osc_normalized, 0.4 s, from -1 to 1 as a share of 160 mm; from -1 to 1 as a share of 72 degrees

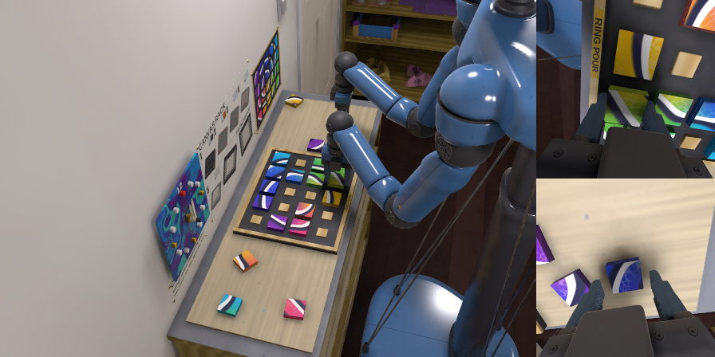R 439 -408 49, 0 0 -100, 5 -100 0, 67. L 392 -102 52, 0 0 -100, 100 1 0, 50. Base. Camera 162 1114 1299, 25 -66 -71, -95 -30 -6

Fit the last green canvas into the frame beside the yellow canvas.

[0.001, 0.001, -0.145, 0.000, 0.000, 0.000, -0.44, 0.003, 0.000, -0.092, 0.000, 0.000, 0.000, 0.05, 0.000, 0.000, 0.000]
